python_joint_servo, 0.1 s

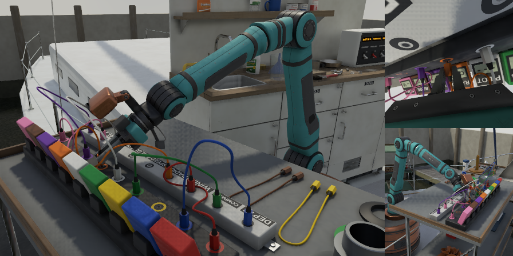R joints 26 12 99 -31 15 36, 843 -411 64, 68 -48 -56, 58 82 0, 17. Camera 1389 131 436, -83 -42 -37, -46 89 0
arm.servo_j([0.450, 0.214, 1.731, -0.545, 0.259, 0.626])
arm.gripper.move(0.017)

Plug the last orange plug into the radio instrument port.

arm.servo_j([0.451, 0.226, 1.742, -0.591, 0.240, 0.673])
arm.gripper.move(0.000)
